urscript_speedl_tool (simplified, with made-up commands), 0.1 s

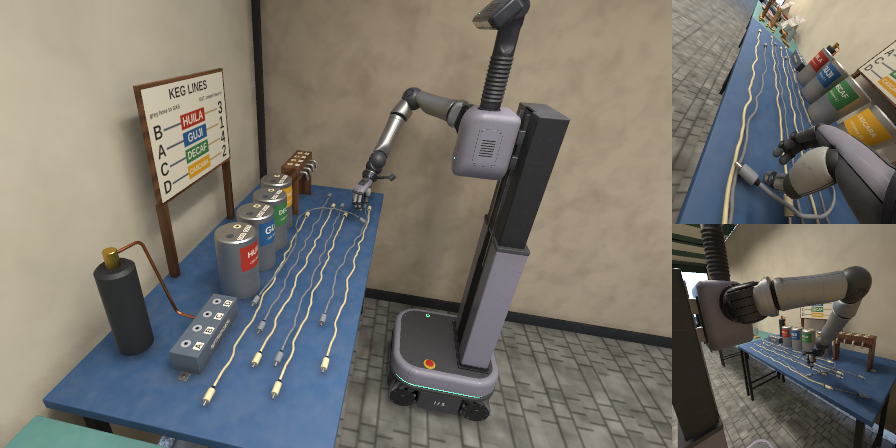R 141 653 1340, 4 100 -9, -72 -4 -69, 19, tips 13 24 105, 20 56 106, 6 55 105, -8 34 56. Base. Camera 726, 3 48 88, 100 -5 0

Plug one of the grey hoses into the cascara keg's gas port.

speedl(in_tool([-0.006, -0.006, 0.067, 0.02, -0.17, -0.01]), a=5)
rq_move(195)
set_thumb([0.000, 0.000, 0.000])
set_index([0.000, 0.000, 0.000])
set_middle([0.000, 0.000, 0.000])
set_ring([0.000, 0.000, 0.000])
set_base([0.000, 0.000, 0.00])
